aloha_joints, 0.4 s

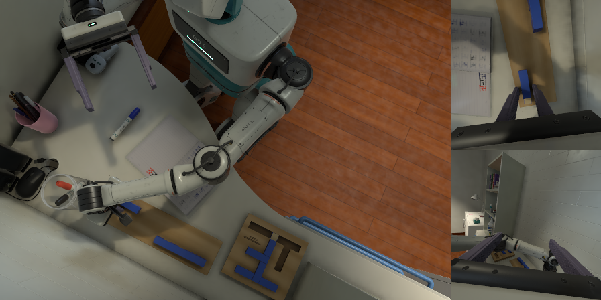R joints 67 21 -18 129 -106 75 16, 396 22 433, 39 92 -9, 92 -39 7, 128. L joints 92 6 -95 40 -85 89 140, 618 100 32, 0 0 -100, 96 26 0, 36. Torso joints 212. Base. Camera 429 350 1104, -14 -12 -98, -69 72 1
[1.611, 0.100, -1.665, 0.701, -1.475, 1.548, 2.435, 0.28, 1.163, 0.363, -0.311, 2.252, -1.857, 1.303, 0.284, 1.00, 0.212, 0.000, 0.000, 0.000]

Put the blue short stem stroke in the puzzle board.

[1.610, 0.101, -1.666, 0.705, -1.476, 1.546, 2.436, 0.00, 1.163, 0.363, -0.311, 2.252, -1.857, 1.303, 0.284, 1.00, 0.212, 0.000, 0.000, 0.000]
